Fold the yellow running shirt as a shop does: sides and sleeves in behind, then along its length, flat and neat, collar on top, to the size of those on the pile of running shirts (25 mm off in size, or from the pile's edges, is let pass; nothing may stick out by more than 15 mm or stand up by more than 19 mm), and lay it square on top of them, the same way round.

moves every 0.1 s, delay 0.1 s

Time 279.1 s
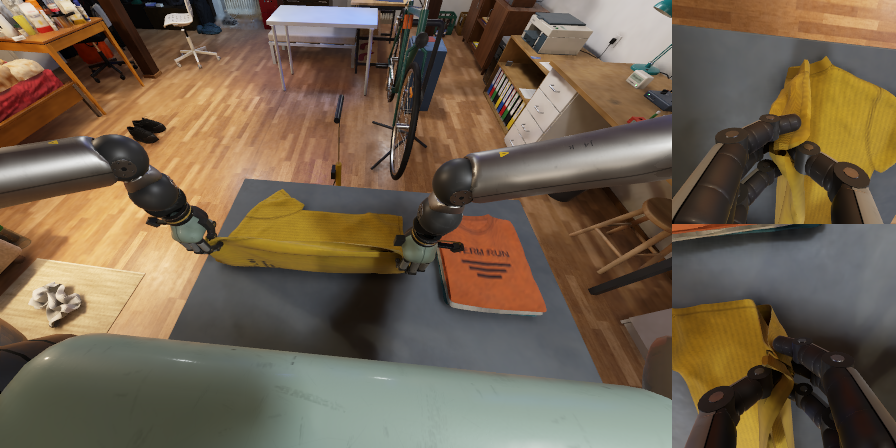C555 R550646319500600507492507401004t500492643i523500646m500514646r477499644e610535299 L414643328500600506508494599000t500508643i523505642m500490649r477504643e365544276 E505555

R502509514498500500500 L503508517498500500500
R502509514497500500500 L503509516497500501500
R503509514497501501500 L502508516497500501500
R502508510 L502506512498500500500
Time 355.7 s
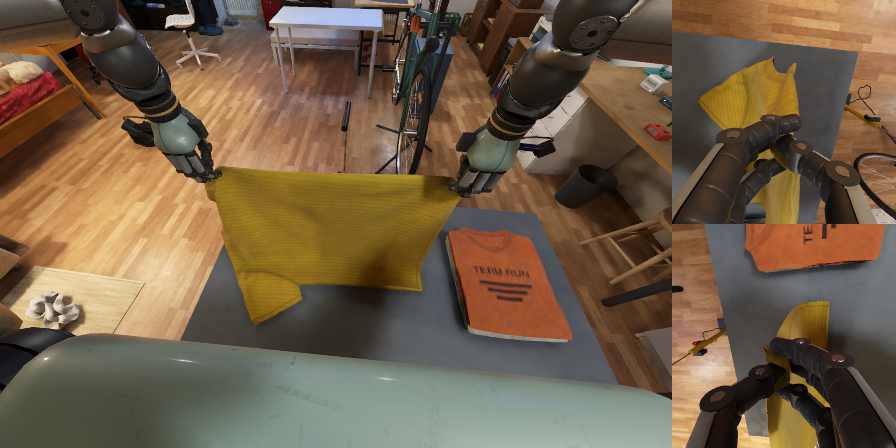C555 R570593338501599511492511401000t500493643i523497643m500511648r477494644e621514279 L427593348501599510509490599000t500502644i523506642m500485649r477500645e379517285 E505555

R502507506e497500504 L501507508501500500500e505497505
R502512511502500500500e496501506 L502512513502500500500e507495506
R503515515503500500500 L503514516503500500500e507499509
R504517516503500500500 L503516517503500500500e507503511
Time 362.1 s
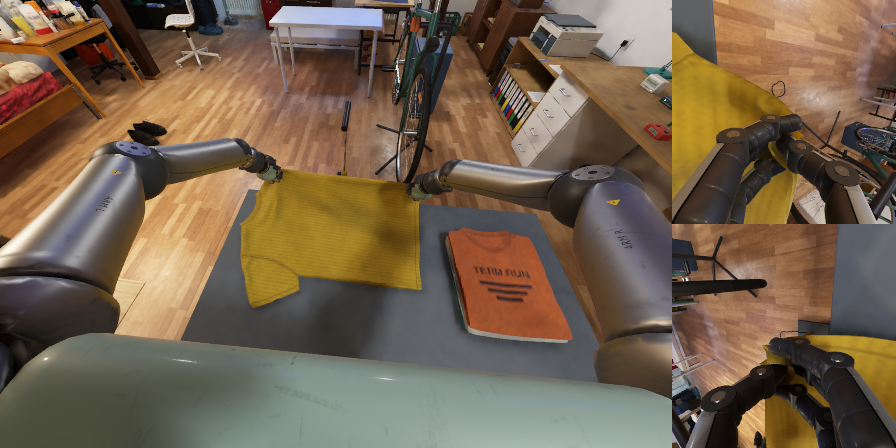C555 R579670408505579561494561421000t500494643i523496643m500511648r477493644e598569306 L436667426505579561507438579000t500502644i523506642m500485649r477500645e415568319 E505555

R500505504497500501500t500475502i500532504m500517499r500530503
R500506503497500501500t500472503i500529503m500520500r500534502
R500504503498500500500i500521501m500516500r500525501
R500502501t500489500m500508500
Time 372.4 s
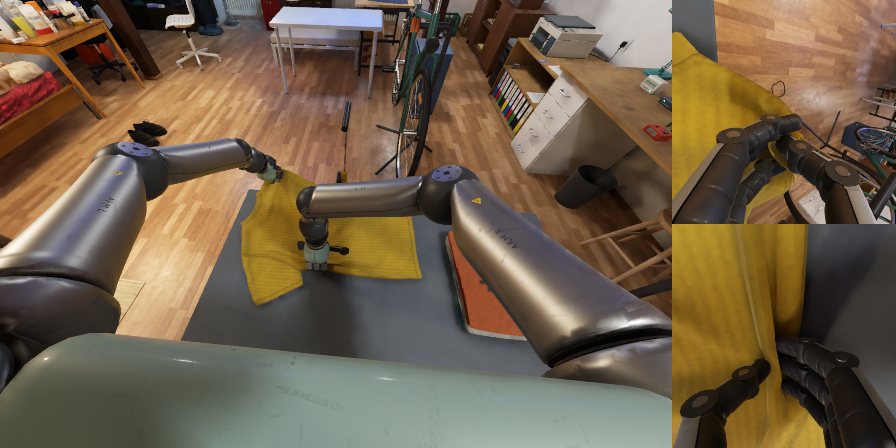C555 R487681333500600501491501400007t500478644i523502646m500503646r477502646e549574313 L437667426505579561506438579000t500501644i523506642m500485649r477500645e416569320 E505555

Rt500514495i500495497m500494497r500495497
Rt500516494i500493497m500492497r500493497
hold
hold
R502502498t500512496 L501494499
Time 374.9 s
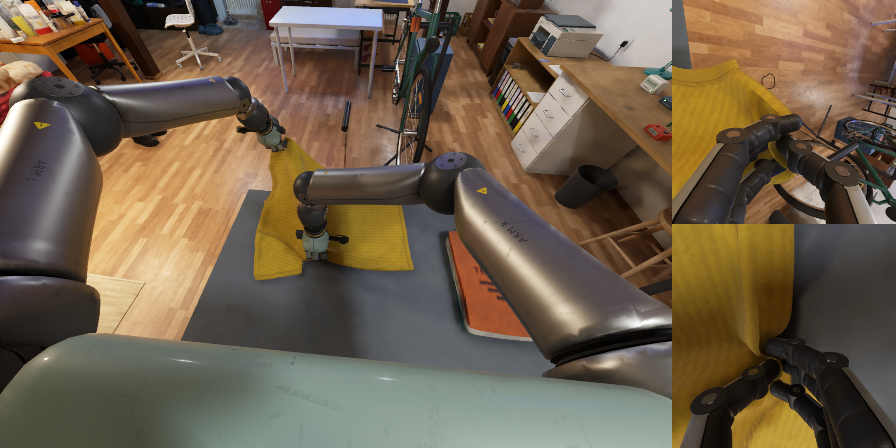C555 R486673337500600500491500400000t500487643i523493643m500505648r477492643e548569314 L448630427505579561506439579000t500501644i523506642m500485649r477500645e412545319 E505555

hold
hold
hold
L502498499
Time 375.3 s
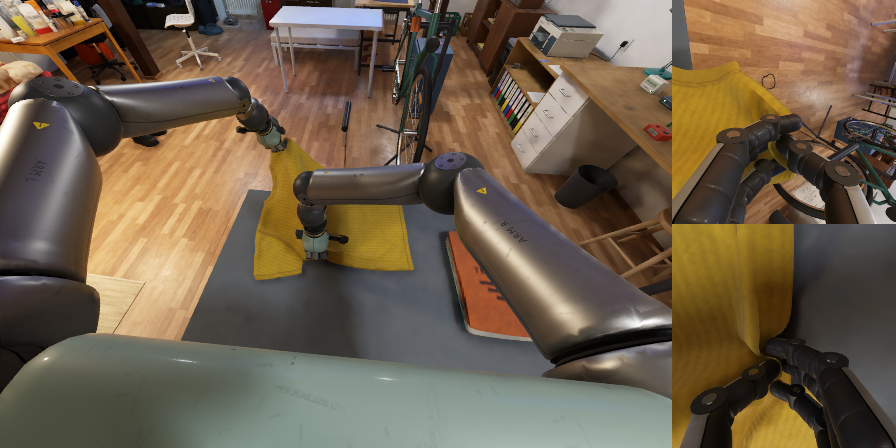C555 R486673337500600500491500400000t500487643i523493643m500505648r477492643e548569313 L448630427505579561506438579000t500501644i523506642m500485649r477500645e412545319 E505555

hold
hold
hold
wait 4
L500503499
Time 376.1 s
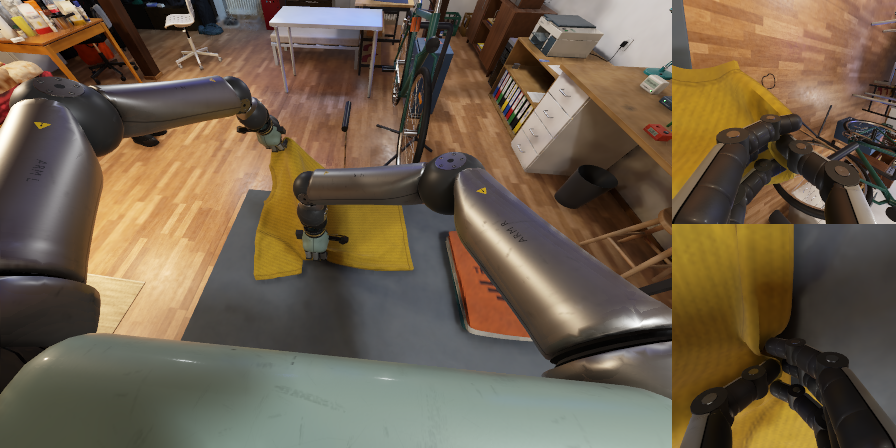C555 R486673337500600500491500400000t500487643i523493643m500505648r477492643e548569313 L448630427505579561506438579000t500501644i523506642m500485649r477500645e413545319 E505555

R501500498 L498509499
R501501497 L496516500
R501501497 L494519501
R500501497 L495520501
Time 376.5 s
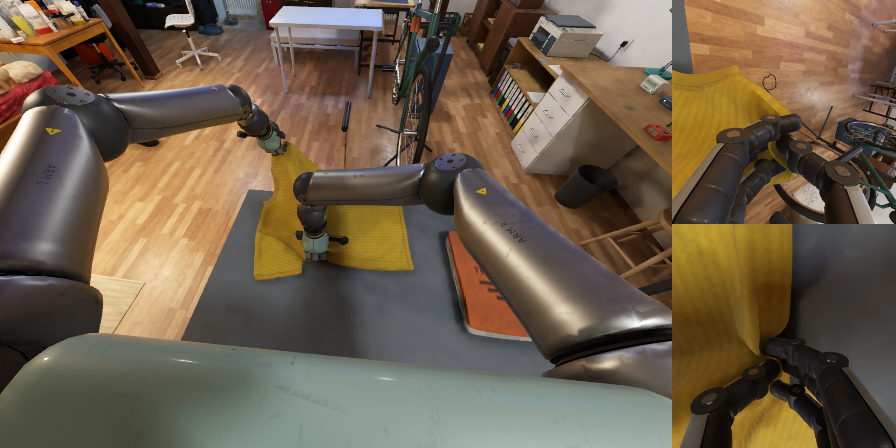C555 R486674337500600500491500400000t500487643i523493643m500505648r477492643e548569313 L446636427505579561506439579000t500501644i523506642m500485649r477500645e413548320 E505555

R500501497 L495521501
R501501497 L494521501
R501501497 L494521501
R501501496 L495521501
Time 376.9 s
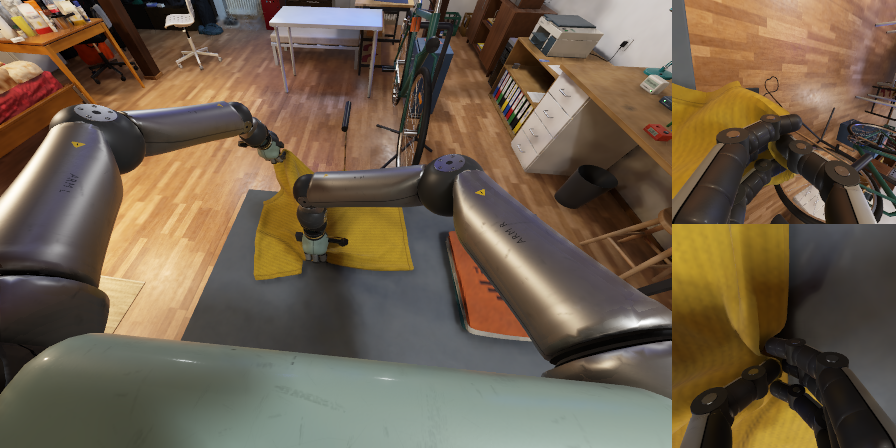C555 R486675336500600500491500400000t500487643i523493643m500505648r477492643e548570313 L443646428505579561506439579000t500501644i523506642m500485649r477500645e414554320 E505555

R500501496 L495521500
R501502496 L495521499500500500500
R501503495 L495521497499500500500
R501503494 L496521496
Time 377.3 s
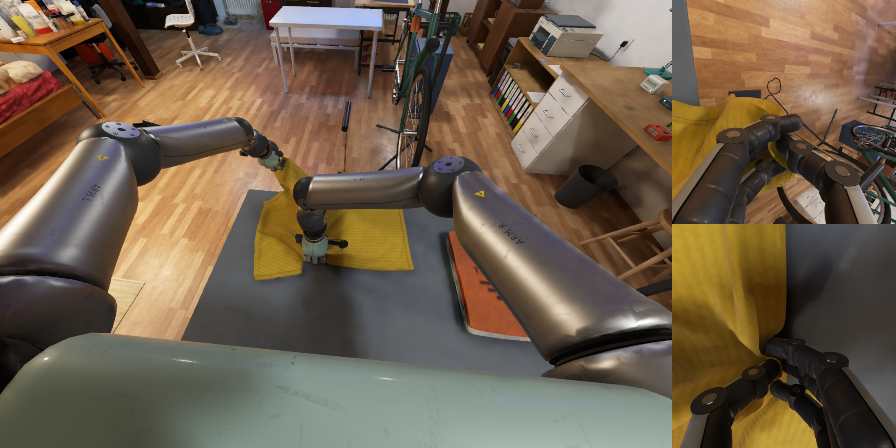C555 R486676334500600500491500400000t500487643i523493643m500505648r477492643e548571313 L440657429505580560506439579000t500501644i523506642m500485649r477501644e417563321 E505555

R501503494 L496521496499500500500
R501503492 L495521494498500500500
R500502489 L496519491497500500500
R499502484 L497514485495500501500
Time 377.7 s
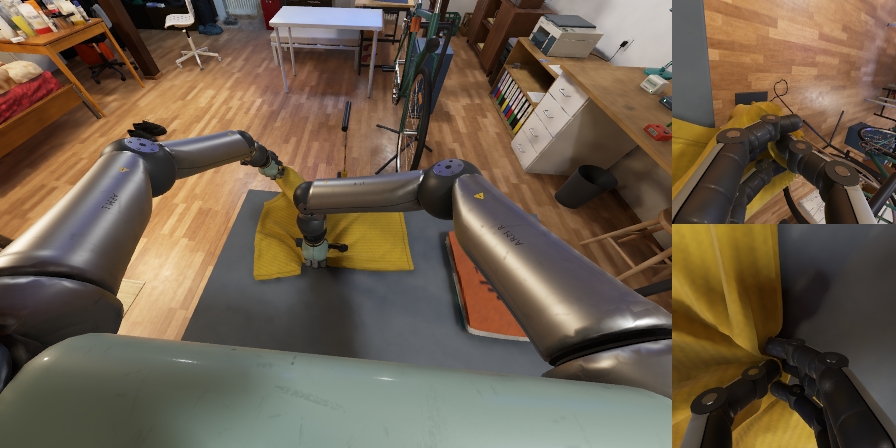C555 R486678331500600500491500400000t500487643i523493643m500504648r477492643e549572313 L438667427505581558506442581000t500501644i523506642m500485649r477501644e420569320 E505555

R499501480 L498510480494500501500
R500500482 L499505483494500501500
R500500486 L499502487495500501500
R500500492 L500500492
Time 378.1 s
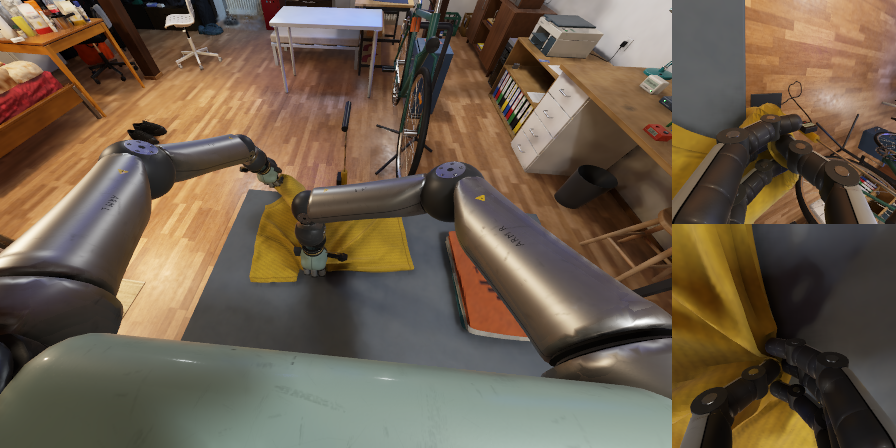C555 R486678325500600501491501400000t500487643i523493643m500504648r477492643e550573313 L438670421504586551507449585000t500501644i523506642m500485649r477501644e419569320 E505555

hold
hold
hold
hold
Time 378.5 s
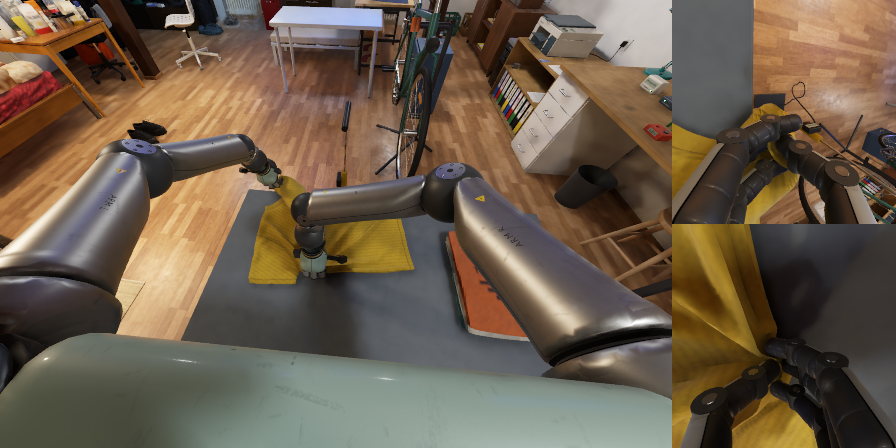C555 R485678324500600500491500400000t500487643i523493643m500504648r477492643e550573313 L437671420504586550507450586000t500501644i523506642m500485649r477501644e418568320 E505555

hold
hold
hold
hold
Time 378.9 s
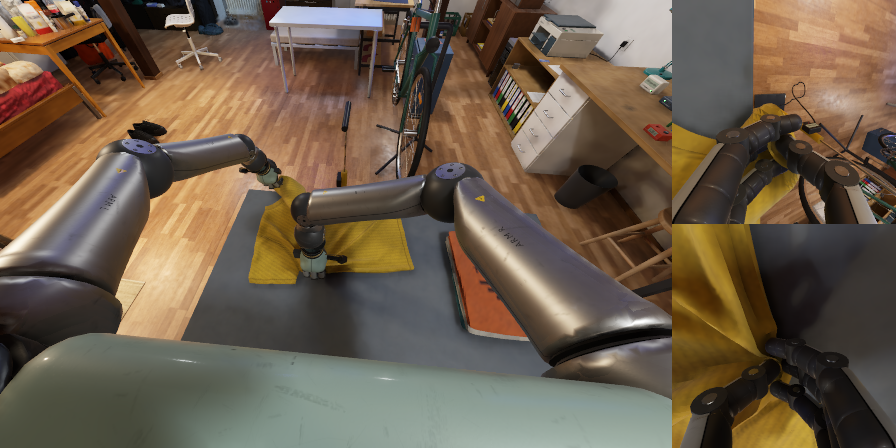C555 R485678324500600500491500400000t500487643i523493643m500504648r477492643e550573313 L437671420504587550507450586000t500501644i523506642m500485649r477501644e418568320 E505555

hold
Lt500485491m500518493
Lt500494495i500492502m500511495r500496500
Lt500514501i500477505m500497498r500481503
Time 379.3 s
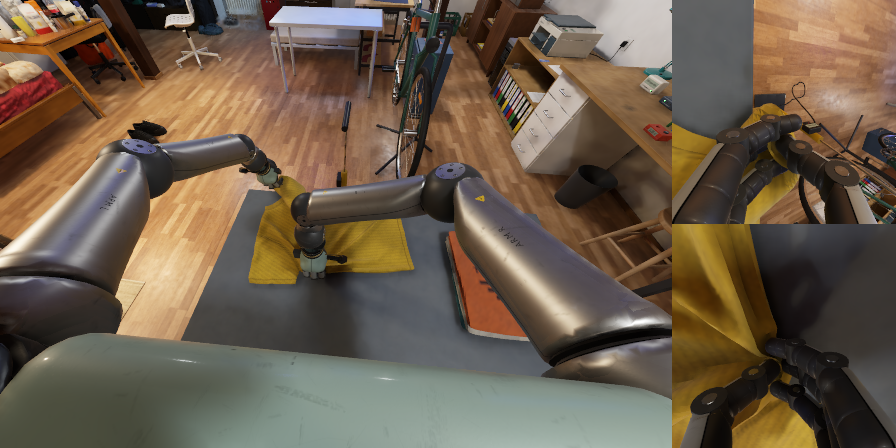C555 R485678324500600500491500400000t500487643i523493643m500504648r477492643e550573313 L437671420504587550507450586000t500501643i523505642m500485649r477501644e418568320 E505555

Lt500529502i500472504m500486498r500472503
Lt500532502i500470503m500483499r500476502
Lm500485499r500481500
Lt500513500i500488500m500493500
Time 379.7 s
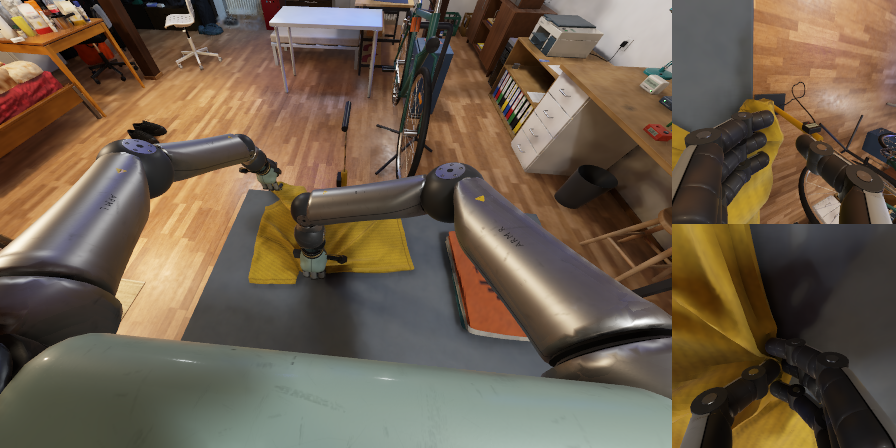C555 R485678324500600500491500400000t500487643i523493643m500504648r477492643e550573313 L437671420504586550507450586034t500525645i523478647m500473647r477477647e418568320 E505555

Lr500494500
Lt500501500
hold
Li500499500
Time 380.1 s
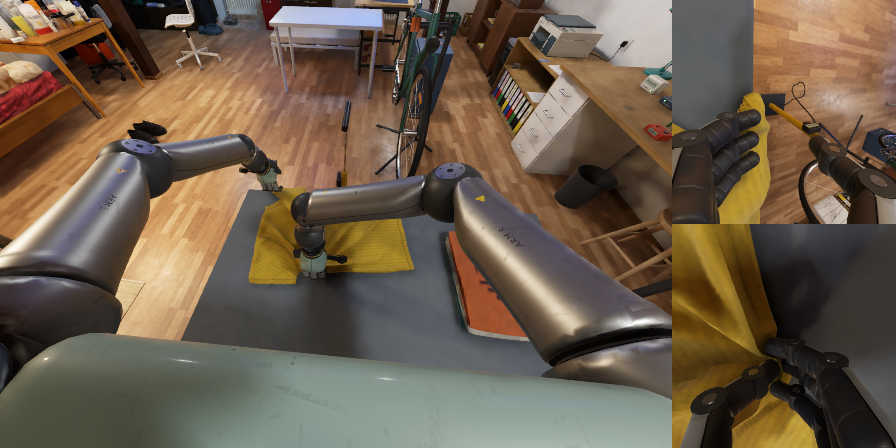C555 R485678324500600500491500400000t500487643i523493643m500504648r477492643e550573313 L437671420504586550507450586046t500533645i523470647m500468647r477469647e418568320 E505555

hold
hold
L498490496497500500500
L495482494495500500500
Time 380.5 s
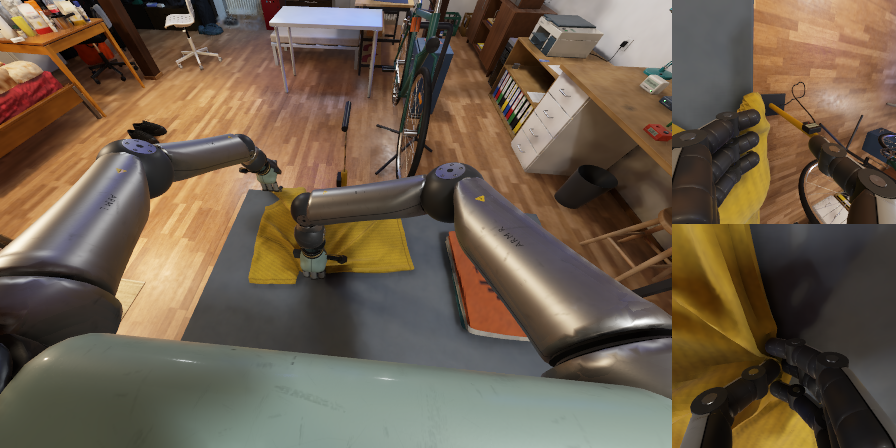C555 R485678324500600500491500400000t500487643i523493643m500504648r477492643e550573313 L437670419504587549507451587046t500533645i523469647m500469647r477469647e418568320 E505555

L494477494494500501500
L494479493494500501500
L494478494494500501500
L494480494494500501500
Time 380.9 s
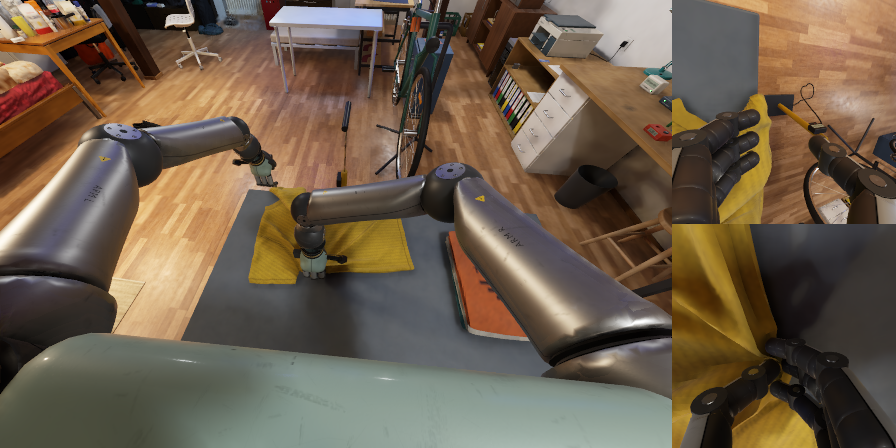C555 R485678324500600500491500400000t500487643i523493643m500504648r477492643e550573313 L434661417503591541507459591046t500533645i523469647m500469647r477469647e417560321 E505555

L498487496496500500500
hold
hold
L500499498
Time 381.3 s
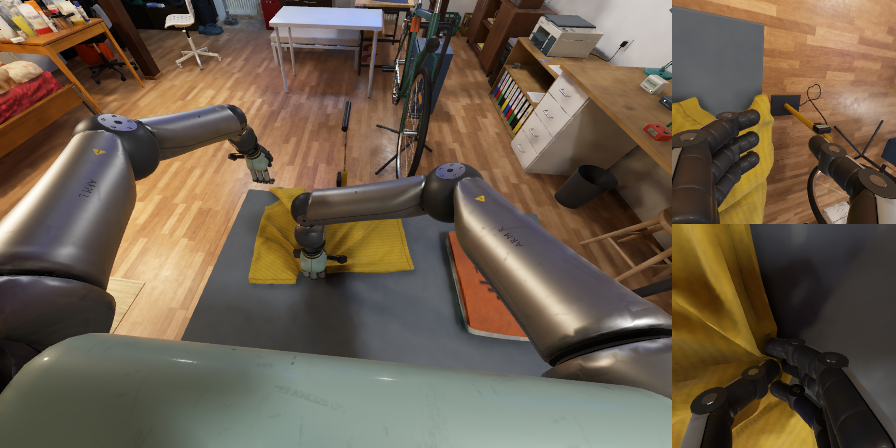C555 R485678324500600500491500400000t500487643i523493643m500504648r477492643e550573313 L433658416503593537507462592046t500533645i523469647m500469647r477469647e417559321 E505555

hold
hold
L500498498
hold
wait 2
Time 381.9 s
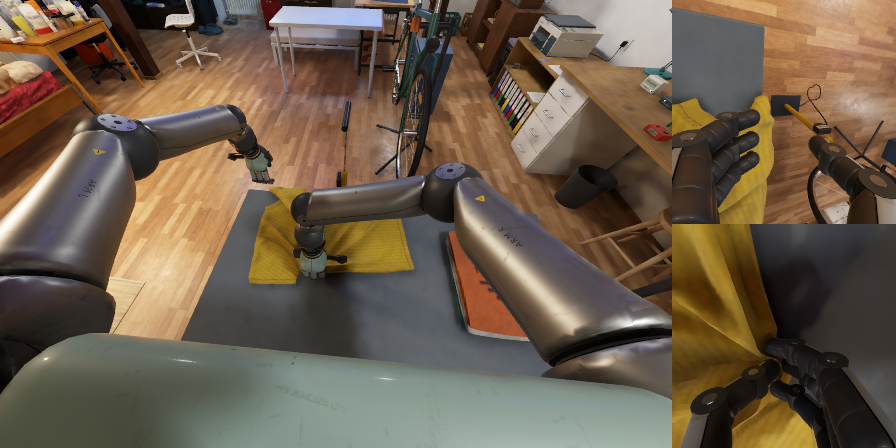C555 R485678324500600500491500400000t500487643i523493643m500504648r477492643e550573313 L433658416503593537507463592046t500533645i523469647m500469647r477469647e417558321 E505555

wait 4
L501498487498500501500t500496500i500504500m500504500r500504500e498494498
L502497475496500501500t500496499i500502500m500502500r500502500
L503494463494500501500t500490498i500505499m500505499r500505499
L503494454492500501500t500498500i500502500m500502500r500502500
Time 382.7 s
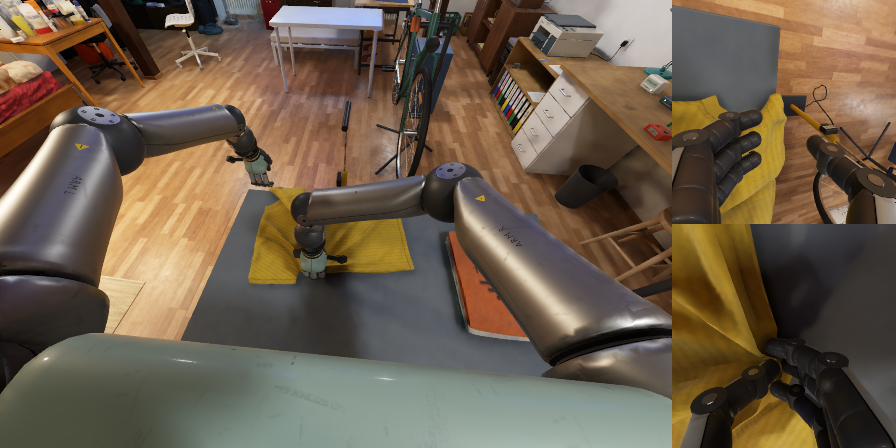C555 R485678324500600500491500400000t500487643i523493643m500504648r477492643e550573313 L433657409502594534508466594041t500530645i523471647m500471647r477471647e414555320 E505555

L503494450491500501500t500494499i500503500m500504500r500503500
L504494449491500500500t500502500i500500501m500501500r500500501
L504495450491500500500t500502500
L504497449491500501500e485491491
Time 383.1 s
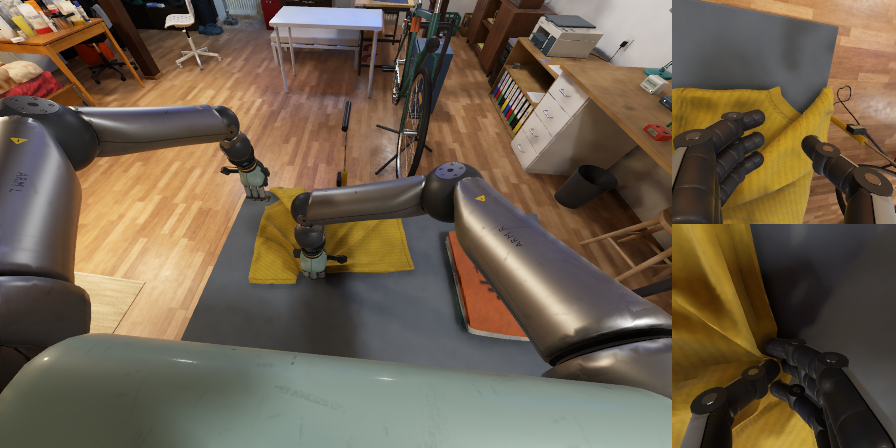C555 R485678324500600500491500400000t500487643i523493643m500504648r477492643e550573313 L435655388502598522508478597035t500526644i523473647m500474647r477473647e403549315 E505555

L505500449492500501500e486493491
L506502450493500501500e486497491
L506504450494500501500e488500492
L506505449495500500500
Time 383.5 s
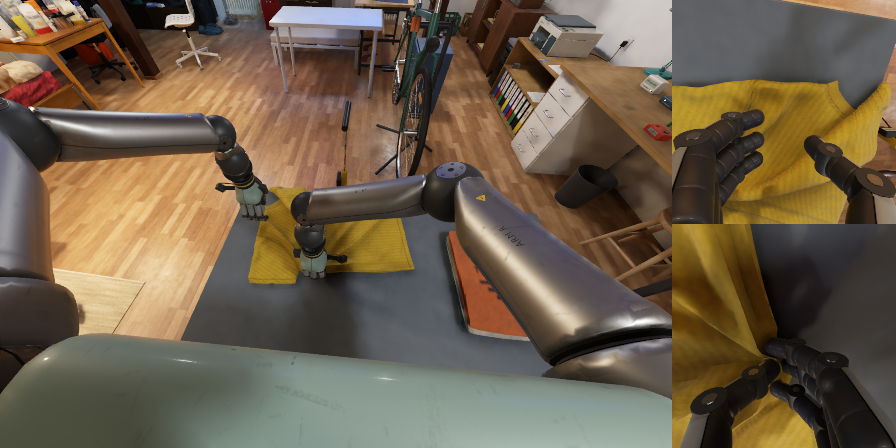C555 R485678324500600500491500400000t500487643i523493643m500504648r477492643e550573313 L437655366501599511508489599037t500528644i523473647m500474646r477473647e395546310 E505555

L507506450495500500500
L507507450495500501500
L507508451495500501500
L507510452495500500500e495504496
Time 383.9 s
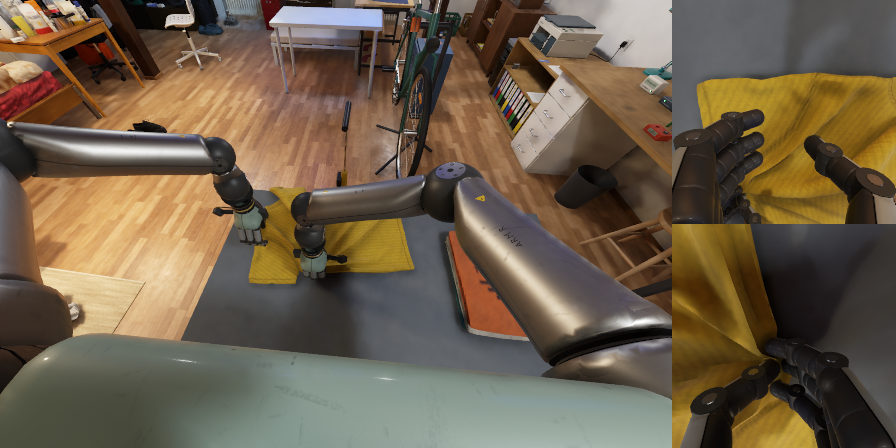C555 R485678324500600500491500400000t500487643i523493643m500504648r477492643e550573313 L440658344500600505508495600037t500528644i523473647m500474646r477473647e389547306 E505555

L507519456496500500500
L505527463
L504527475
R501499499 L502522485
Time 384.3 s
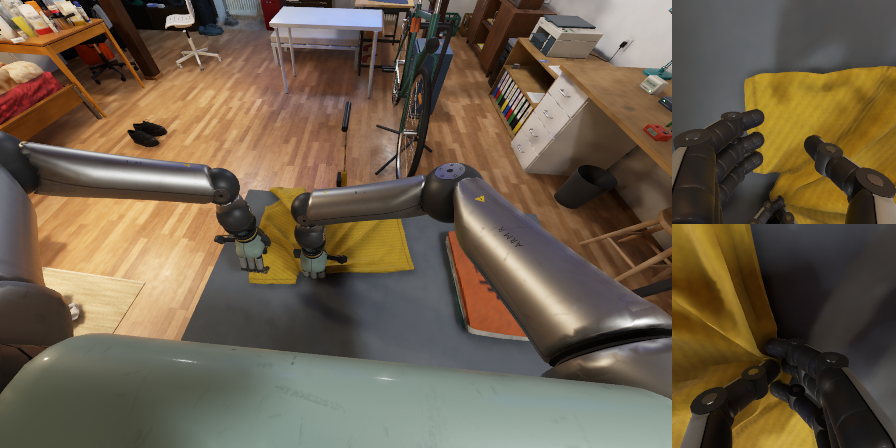C555 R485679325500600500491500400000t500487643i523493643m500504648r477492643e550573313 L442668327500600500508500600037t500528644i523473647m500473646r477473647e387552305 E505555

L502512492
hold
hold
hold
hold
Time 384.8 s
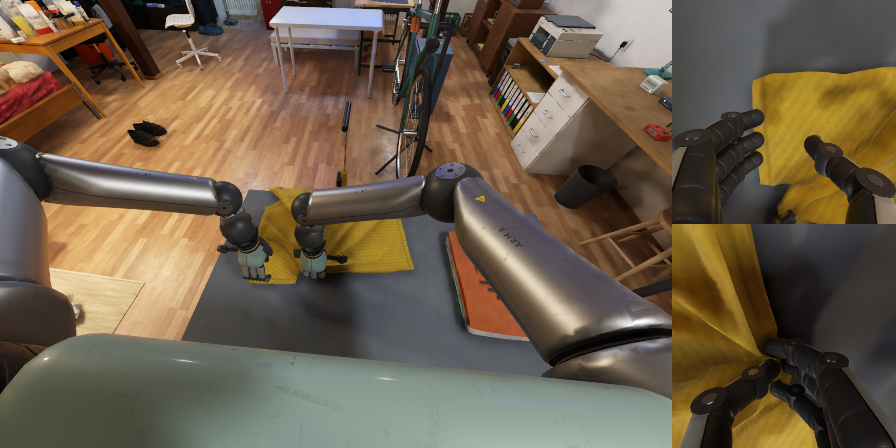C555 R485679324500600500491500400000t500487643i523493643m500504648r477492643e550573313 L443673324500600500508500600037t500528644i523473647m500473646r477473647e387556305 E505555

hold
L501499501
hold
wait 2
L502506498
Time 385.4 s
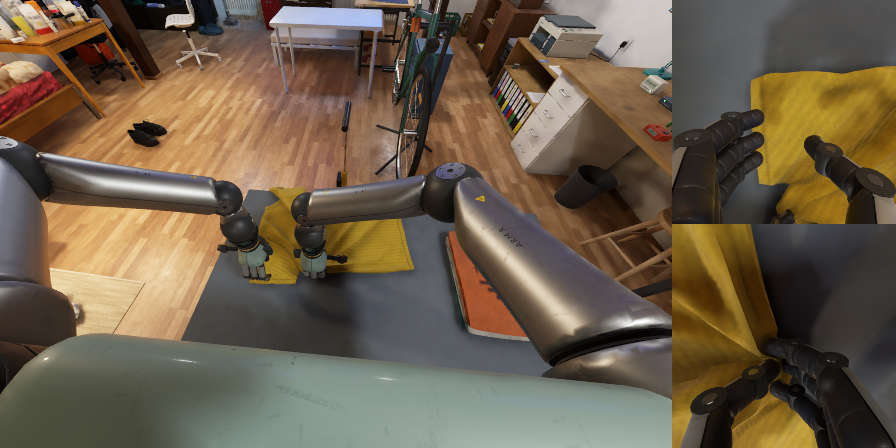C555 R485679324500600500491500400000t500487643i523493643m500504648r477492643e550573313 L443673324500600500508500600037t500528644i523473647m500473646r477473647e387556305 E505555

L502512497e503513501
L502514496e500516499
L502514497e501513500
L501514498e503511501
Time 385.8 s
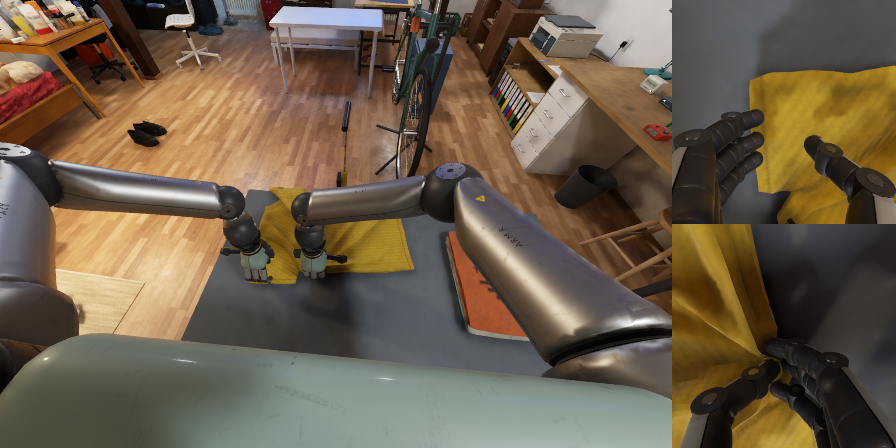C555 R485678324500600500491500400000t500487643i523493643m500504648r477492643e550573313 L443678323500600500508500600037t500528644i523473647m500473646r477473647e388561305 E505555

L501513498
L501507499
hold
L501502499
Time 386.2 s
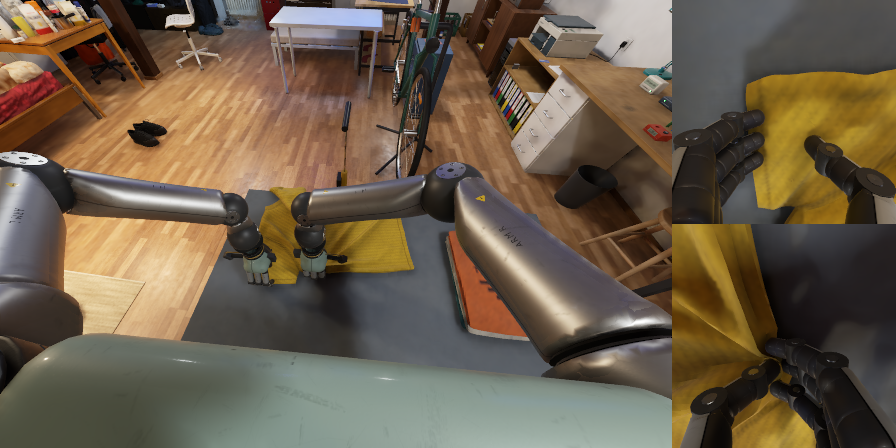C555 R485678325500600500491500400000t500487643i523493643m500504648r477492643e550573313 L443682323500600500508500600037t500528644i523473647m500474646r477473647e389563305 E505555

Lm500499501
Li500501500m500500501r500501500
Lt500496501i500505500m500504501r500505500
Lm500505500
Li500505500m500505500r500505500
Lt500495500i500505500m500506500r500505500
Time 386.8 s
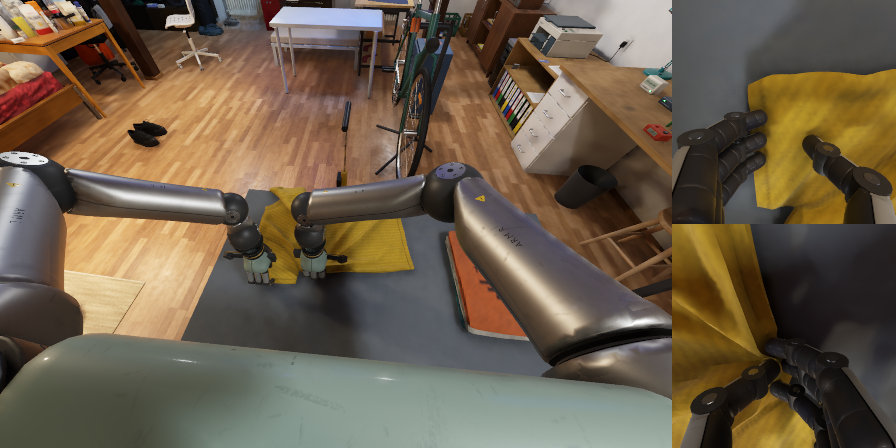C555 R485678325500600500491500400000t500487643i523493643m500504648r477492643e550573313 L443682323500600500508500600032t500526645i523476647m500477647r477477647e389563306 E505555

Lt500494500i500505500m500505500r500505500
L500502499t500494500i500505500m500505500r500505500
Lt500494500i500505500m500505500r500505500
Lt500494500i500505500m500505500r500504500
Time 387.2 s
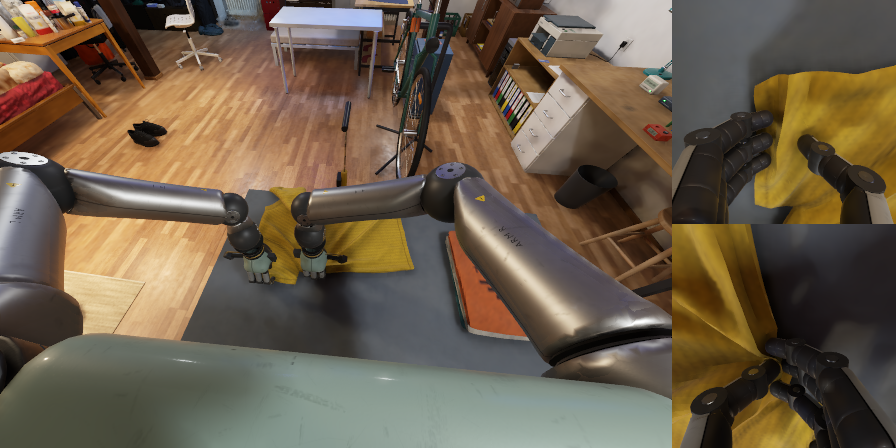C555 R485678325500600500491500400000t500487643i523493643m500504648r477492643e550573313 L444682324500600500508500600020t500521645i523482646m500483646r477482646e389563305 E505555

Lt500494500i500505500m500505500r500504500
Lt500494500i500505500m500505500r500504500
Lt500494500i500505500m500504500r500504500
Lt500495500i500505500m500504500r500504500
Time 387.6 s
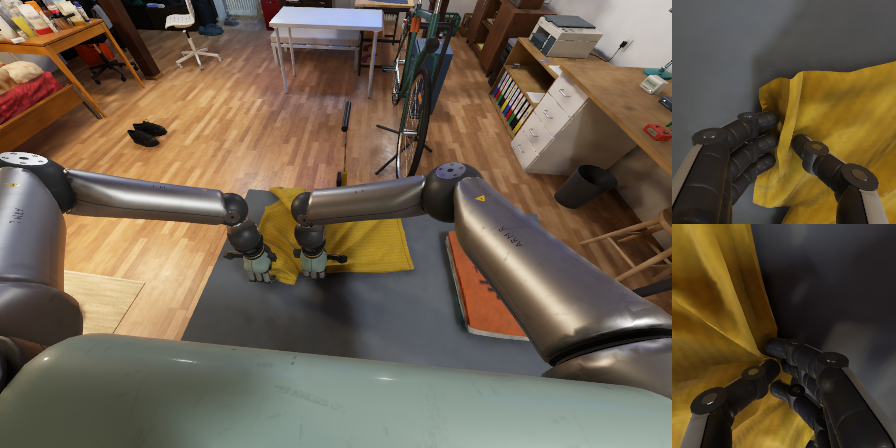C555 R485678325500600500491500400000t500487643i523493643m500504648r477492643e550573313 L444682324500600500508500600009t500515645i523488646m500488646r477487646e389563305 E505555

Lt500495500i500504500m500504500r500504500
Lt500495499i500504500m500504500r500504500
Lt500494499i500504500m500504500r500504500
Lt500500499i500504500m500505500r500504500
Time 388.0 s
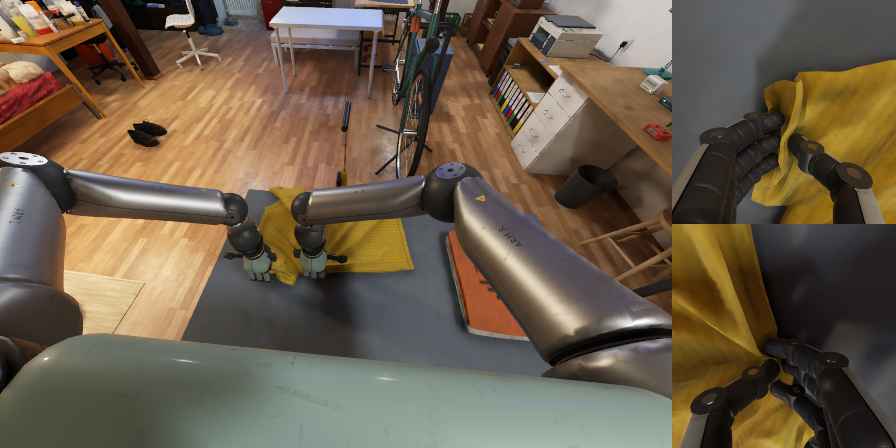C555 R485678325500600500491500400000t500487643i523493643m500504648r477492643e550573313 L444682324500600501508499600003t500512645i523492646m500491647r477490646e389563305 E505555

Li500505500m500505500r500504500
Li500505500m500500499r500504500
Lt500499500i500505500m500499500r500504500
Lt500499500i500504500r500504500
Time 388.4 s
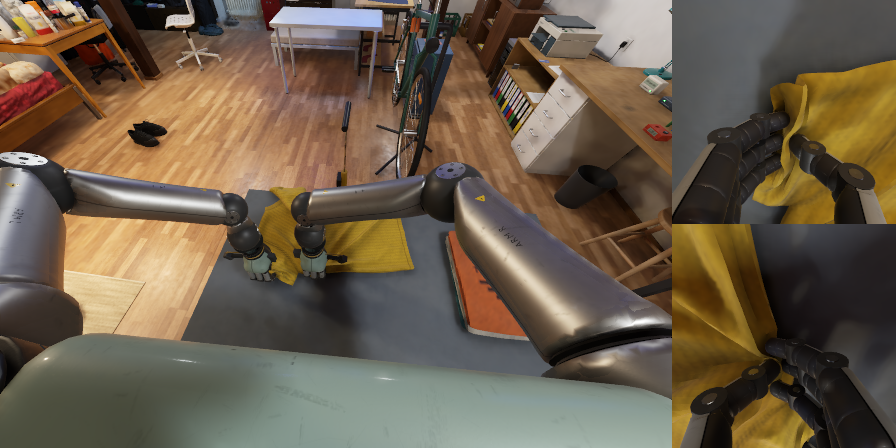C555 R485678325500600500491500400000t500487643i523493643m500504648r477492643e550573313 L444682323500600500508500600003t500513645i523497647m500492646r477495646e389563305 E505555

Lr500504500
Lt500498500i500501500m500501500r500501500
Lt500491496i500504498m500504498r500503498
Lt500485493i500507496m500508497r500506497
Lt500483492i500508496m500509497r500507497
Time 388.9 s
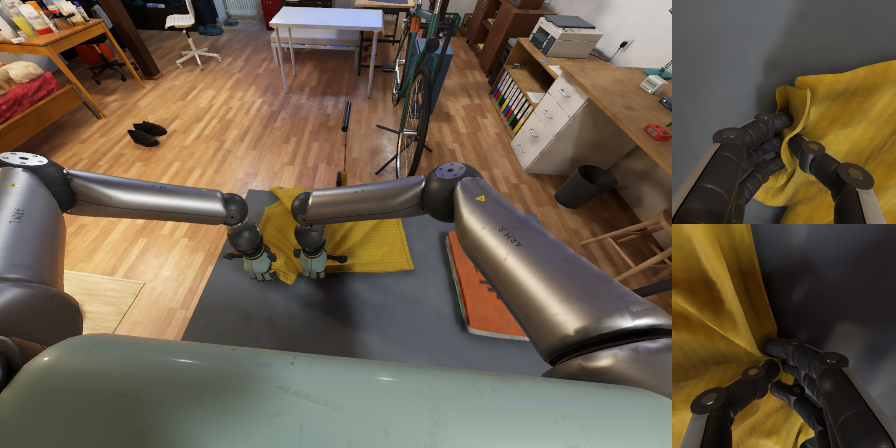C555 R485678325500600500491500400000t500487643i523493643m500504648r477492643e550573313 L444682324500600500508500600002t500512645i523500646m500492646r477498646e389563305 E505555

Lm500509497r500506497
hold
hold
L500497496500499500500
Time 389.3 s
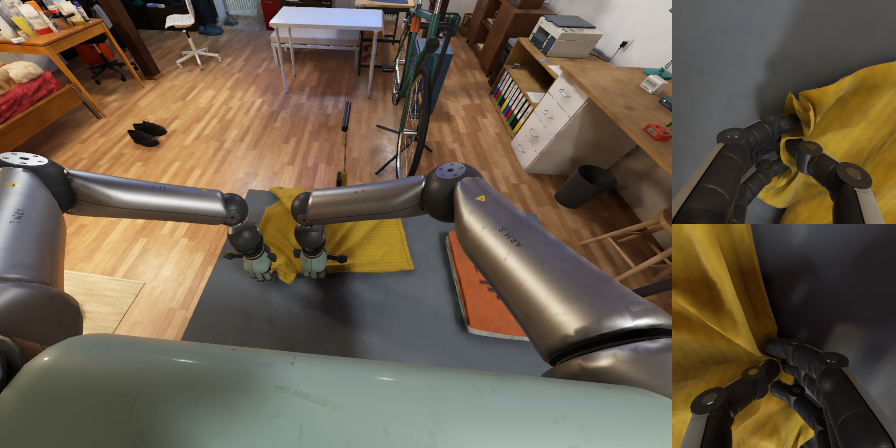C555 R485678325500600500491500400000t500487643i523493643m500504648r477492643e550573313 L444682324500600500508500600001t500510644i523505643m500491646r477502644e389563305 E505555

L499493492500497500500
L499491487500494500500
L500491482500492500500m500511496
L501494478500491500500
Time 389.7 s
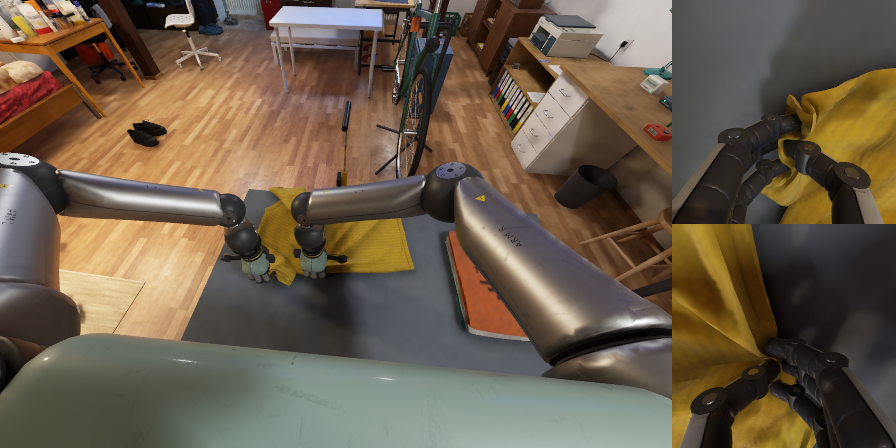C555 R485678324500600500491500400000t500487643i523493643m500504648r477492643e550573313 L443680320500600500503500600000t500508644i523506643m500490647r477502644e387563303 E505555

L501497477500489500500
L501498476500489500500r500503499
L501499476500489500500
L500499476500489500500
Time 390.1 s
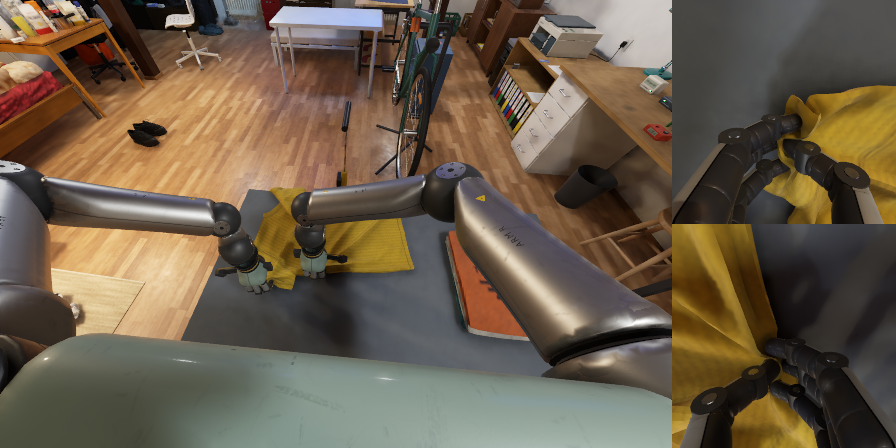C555 R485678324500600500491500400000t500487643i523493643m500504648r477492643e550573313 L444678310500600500486500599000t500508643i523507643m500490647r477502644e383564300 E505555

L500499477500490500500
L500499481500492500500
L501499486499494500500e501500500
L501499492i500501500
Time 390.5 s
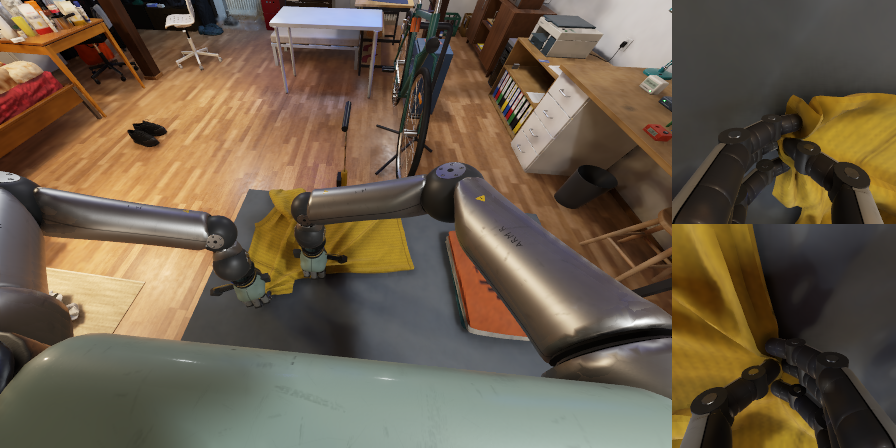C555 R485678324500600500491500400000t500487643i523493643m500505648r477492643e550573313 L444678301500600500472500596000t500508643i523507643m500490647r477502644e382565298 E505555

Rm500486494
hold
hold
hold
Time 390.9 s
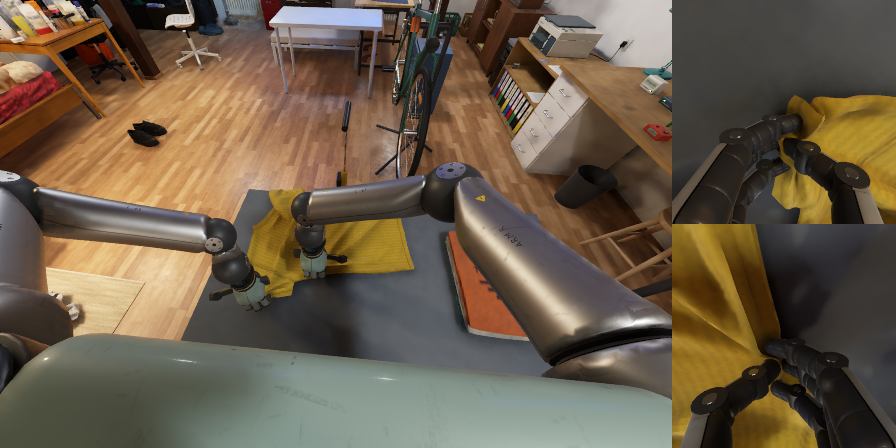C555 R485678324500600500491500400000t500488643i523493643m500505648r477492643e550573313 L444678300500600500471501596000t500508643i523507643m500490647r477502644e382565298 E505555

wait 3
B498500500
B488500500
B472500500
B458500500
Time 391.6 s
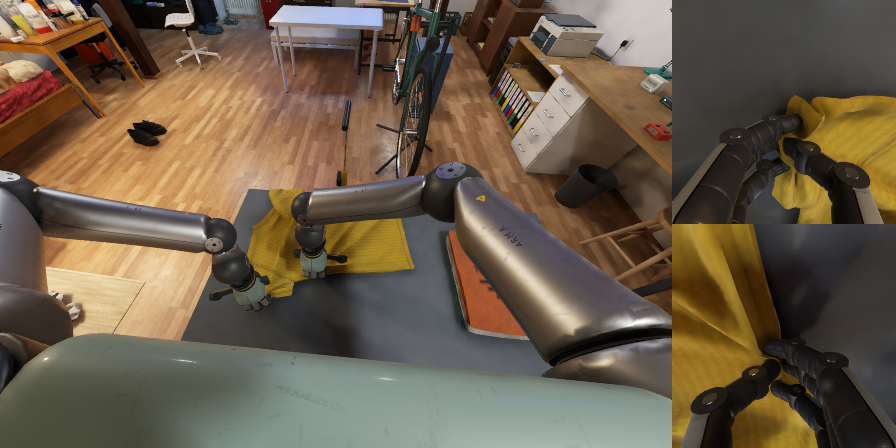C555 R485679324500600500491500400000t500488643i523493643m500505648r477492643e550573311 L444678299500600499471501596000t500508643i523507643m500490647r477502644e381565296 E505555

B449500500
B446500500
L500500500 B450500500
B458500500
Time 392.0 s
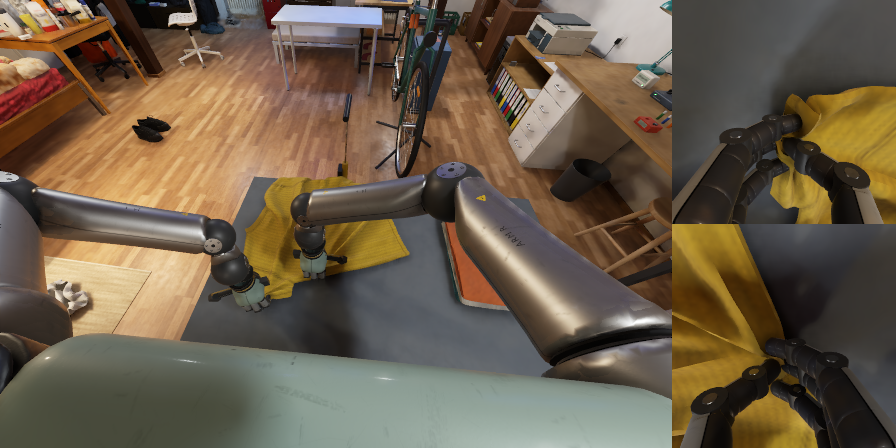C555 R485678324500600501491501400000t500488643i523493643m500505648r477492643e550573314 L444678300500600500471500596000t500508643i523507643m500490647r477502644e381565299 E505555

B472500500
B487500500
hold
hold
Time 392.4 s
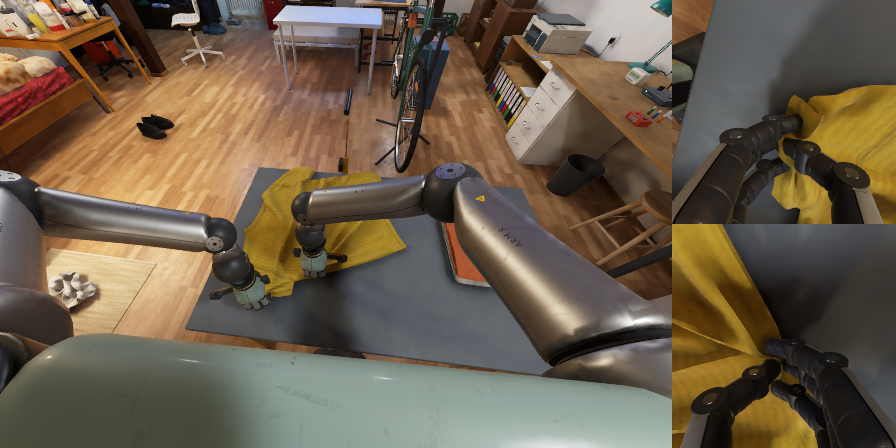C555 R486678326500600501491501400000t500488643i523493643m500505648r477492643e550573315 L444678302500600500471500596000t500508643i523507643m500490647r477502644e382565301 E505555

hold
hold
hold
hold
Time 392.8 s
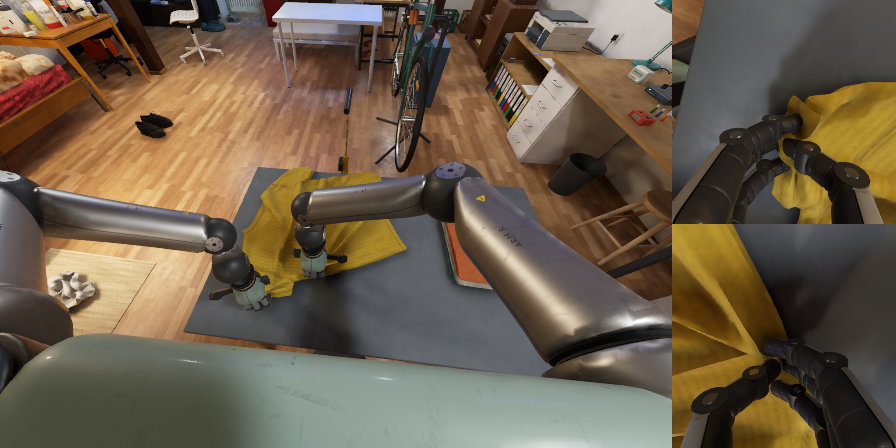C555 R485678324500600500491500400000t500488643i523492643m500505648r477492643e550573313 L444678300500600499471501596000t500508643i523507643m500490647r477502644e381565298 E505555

hold
hold
hold
hold
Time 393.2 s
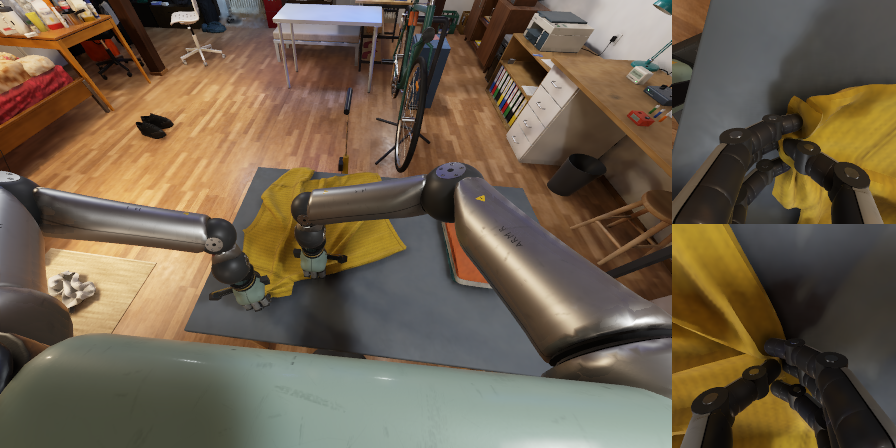C555 R485678325500600500491500400000t500488643i523492643m500505648r477492643e550573313 L444678300500600499471501596000t500508643i523507643m500490647r477502644e382565298 E505555

hold
hold
hold
hold
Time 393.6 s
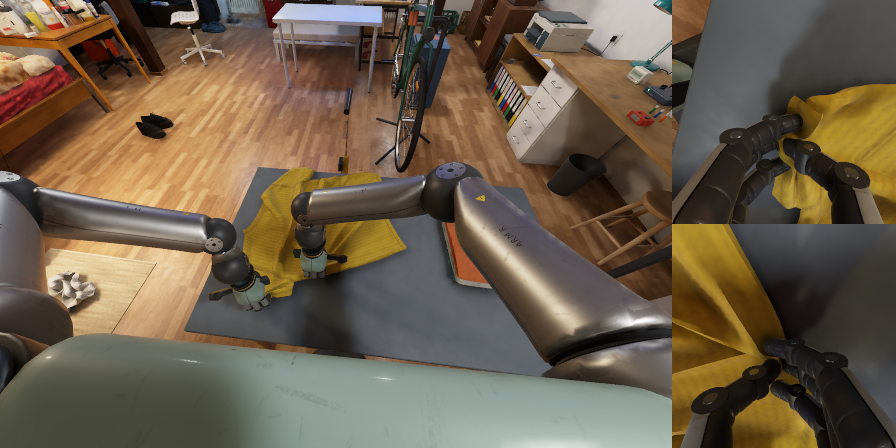C555 R485678325500600500491500400000t500488643i523492643m500505648r477492643e550573313 L444678300500600499471501596000t500508643i523507643m500490647r477502644e382565298 E505555

Rt500507496i500504501m500491495r500504500
Rt500496500i500518504m500506498r500518503
Rt500485502i500527504m500518499r500530504
Rt500482502i500530503m500523499r500532503
Rt500484502m500520499
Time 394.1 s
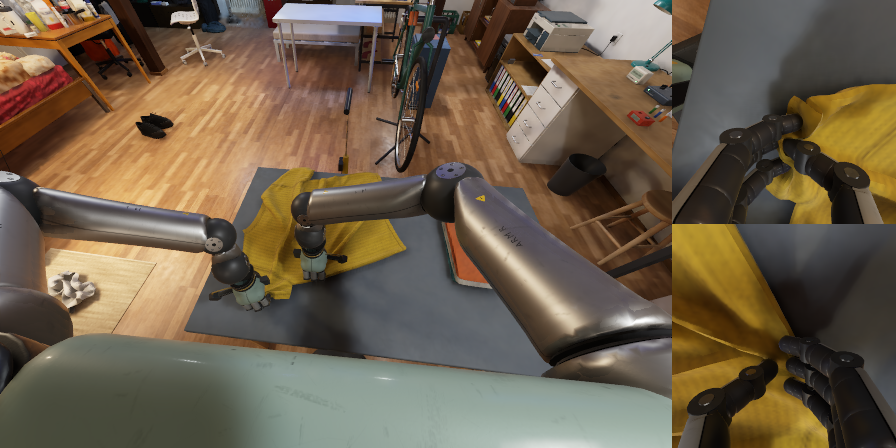C555 R486678325500600500491500400013t500482644i523510646m500513647r477511646e550573313 L444678300500600499471501596000t500508643i523507643m500490647r477502644e382565298 E505555

Rt500491501i500514500m500511499 Lt500487494
Rm500504500
hold
Li500501499m500513495
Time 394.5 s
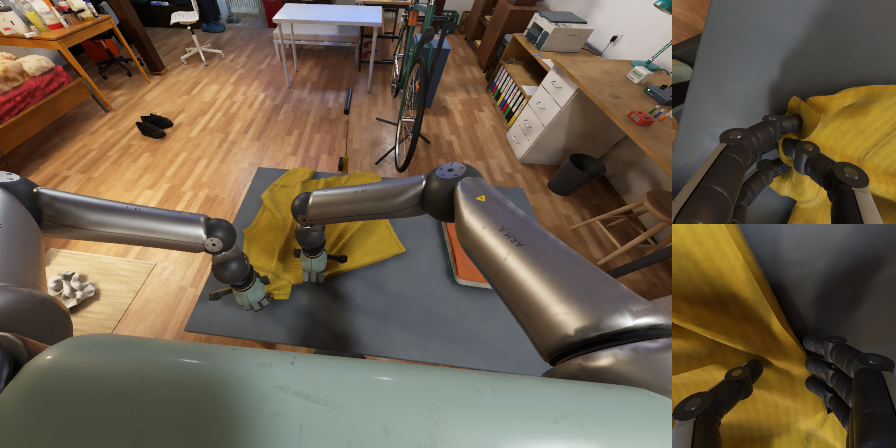C555 R486678325500600500491500400040t500471645i523527647m500528646r477528647e550573313 L444678300500600499471501596000t500507643i523507643m500489648r477503644e382565298 E505555

Lr500503499
hold
Li500501500
Rt500501500i500499500m500499500r500499500 Lt500487493
R501492499
R502483500t500506498i500497499m500497499r500497499
R508474502t500502500i500498500m500498500r500498500
